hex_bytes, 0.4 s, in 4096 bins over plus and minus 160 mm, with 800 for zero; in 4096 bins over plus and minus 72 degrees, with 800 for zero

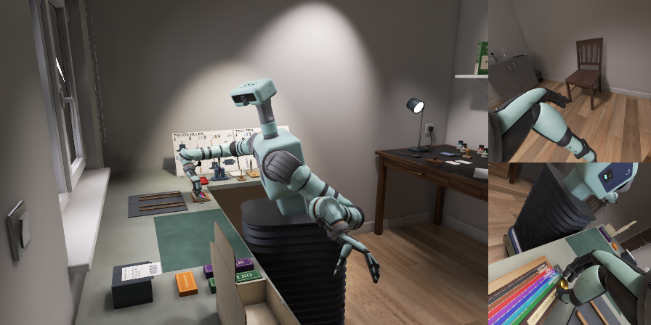R -263 605 1815, 0 100 0, 49 0 -87, 21, tips 13 22 104, 20 56 105, 5 56 105. L 285 533 866, -18 82 -54, -94 2 34, 81, tips 13 10 103, 18 -89 104, 3 -90 105. Base. Camera 649, -1 24 97, 100 2 0

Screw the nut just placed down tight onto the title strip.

7F9803809800800800DDE80183F8008007BF8008007A9801800804803800800800000800800800800800800800800800800800800
